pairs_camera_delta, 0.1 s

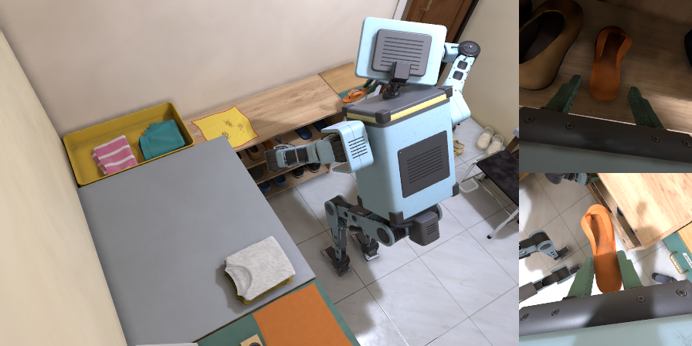R 532 -416 1988, -47 57 67, -14 -80 59, 35. L 80 -140 2256, -40 -20 89, 88 -35 32, 72. Base. Camera 1754, 4 -60 -80

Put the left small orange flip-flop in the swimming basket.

R: position x=+0 y=+0 z=+0 grip=-9 | L: position x=-8 y=-7 z=+16 rotation rx=+0.0 ry=+0.0 rz=-0.1 | base forward=+0 left=+0 turn_left=+0.0
